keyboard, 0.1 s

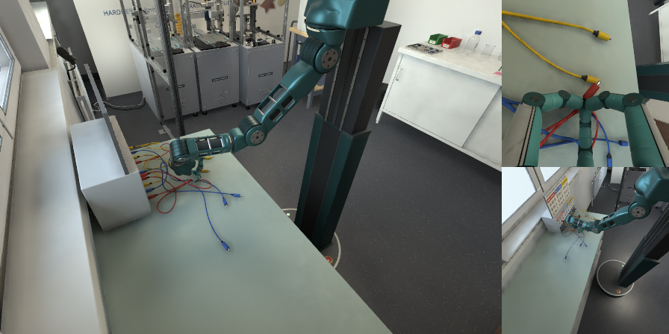R -207 760 859, 37 81 45, 93 -29 -25, 2, tips 0 -13 137, 8 5 134, -5 3 138. Base. Camera 792, 1 64 76, 100 -2 0

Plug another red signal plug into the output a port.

> f4 x2 middle 1 -1 0
